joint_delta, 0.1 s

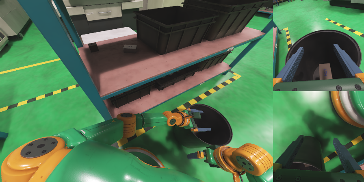R joints -14 50 5 143 56 -112 39, 218 -246 275, 0 0 -100, 0 100 0, 80. L joints 47 -18 -79 43 78 -8 138, 404 -269 303, 36 -87 -34, -93 -34 -11, 80. Torso joints 220. Camera 124 21 783, 60 19 -78, 30 -95 0

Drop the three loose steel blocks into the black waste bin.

R500500500499500500500500 L499504502506494498505500
